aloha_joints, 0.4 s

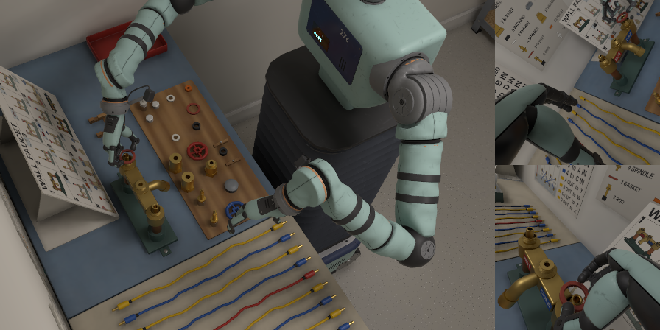R joints 56 34 -46 73 95 -65 30, 562 -60 159, -24 35 -91, 85 52 -3, 21, tips 15 16 91, 14 61 92, 5 38 54. L joints 22 49 -5 131 89 -114 60, 411 254 245, 0 0 -100, -94 34 0, 81, tips 13 10 103, 18 -89 104, 3 -90 105. Torso joints 343. Base. Camera 813 695 1458, -32 -40 -86, -86 50 9
[0.378, 0.852, -0.079, 2.280, 1.554, -1.985, 1.047, 1.00, 0.013, 0.010, 0.103, 0.018, -0.089, 0.104, 0.003, -0.090, 0.105, 0.972, 0.586, -0.795, 1.276, 1.656, -1.138, 0.519, 0.26, 0.015, 0.016, 0.091, 0.014, 0.061, 0.092, 0.005, 0.038, 0.054, 0.343, 0.000, 0.000, 0.000]

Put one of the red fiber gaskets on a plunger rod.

[0.378, 0.851, -0.078, 2.278, 1.553, -1.984, 1.045, 1.00, 0.013, 0.010, 0.103, 0.018, -0.089, 0.104, 0.003, -0.090, 0.105, 0.958, 0.578, -0.797, 1.268, 1.639, -1.118, 0.503, 0.07, 0.014, 0.018, 0.090, 0.014, 0.057, 0.091, 0.005, 0.037, 0.056, 0.343, 0.000, 0.000, 0.000]
